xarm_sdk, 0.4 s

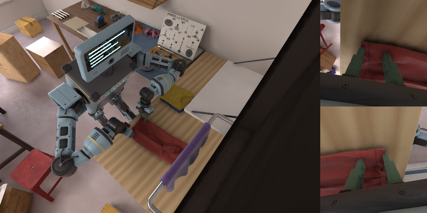R 342 -108 810, 1 32 -95, -100 -5 -3, 35. L 339 28 810, 1 -34 -94, 100 6 -1, 35. Base. Camera 862 -385 1854, -38 44 -81, 79 61 -4
right.set_servo_cartesian([342.3, -107.6, 809.7, -178.3, 18.9, -86.4])
right.set_gripper_position(270)
left.set_servo_cartesian([338.7, 28.2, 809.7, -179.4, 20.0, 93.6])
left.set_gripper_position(273)
base.move(0.0, 0.0, 0.0)

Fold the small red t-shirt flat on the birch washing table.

right.set_servo_cartesian([342.7, -107.7, 805.8, -178.2, 18.9, -86.4])
left.set_servo_cartesian([338.7, 28.1, 806.7, -179.4, 20.0, 93.6])
base.move(0.1, 0.0, 0.0)
